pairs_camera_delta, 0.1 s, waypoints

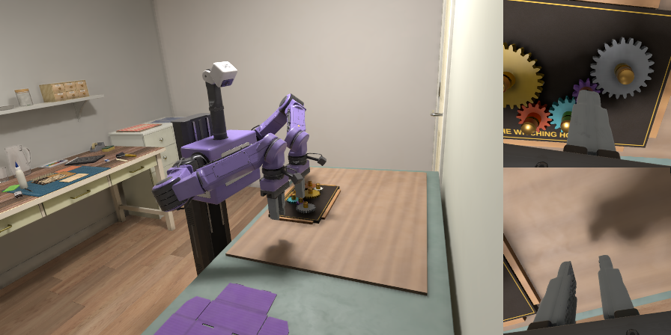R 81 143 1020, 11 95 31, -56 31 -77, 27. L 182 99 1216, 11 95 30, -53 31 -79, 0. Base. Camera 1356, -11 -95 -31

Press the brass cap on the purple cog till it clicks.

R: position x=+0 y=-1 z=+1 | L: position x=-15 y=-9 z=+18 rotation rx=+0.0 ry=+0.1 rz=-0.3 | base forward=+0 left=+0 turn_left=+0.0
